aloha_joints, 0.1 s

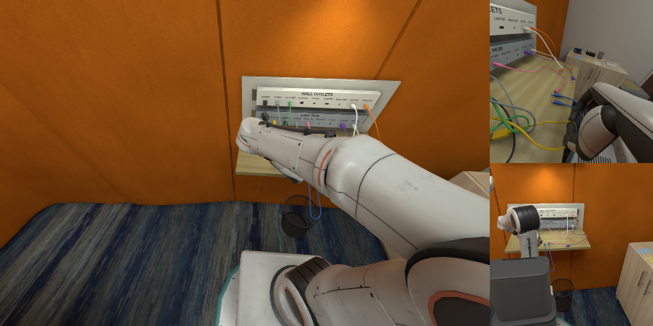R joints -27 -12 129 -71 94 118, 450 5 909, 31 -8 -95, -15 -99 4, 0, tips 25 57 154, 27 77 157, 9 64 90, -15 61 80, -31 59 73. Torso joints 353. Base. Camera 19 162 1418, 67 4 -74, 7 -100 0
[-0.477, -0.206, 2.253, -1.234, 1.648, 2.062, 0.00, 0.025, 0.057, 0.154, 0.027, 0.077, 0.157, 0.009, 0.064, 0.090, -0.015, 0.061, 0.080, -0.031, 0.059, 0.073, 0.353, 0.000, 0.000, 0.000]

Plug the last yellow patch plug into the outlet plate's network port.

[-0.481, -0.197, 2.286, -1.220, 1.612, 2.107, 0.00, 0.025, 0.060, 0.153, 0.027, 0.073, 0.155, 0.009, 0.064, 0.090, -0.015, 0.062, 0.080, -0.031, 0.059, 0.073, 0.353, 0.000, 0.000, 0.000]
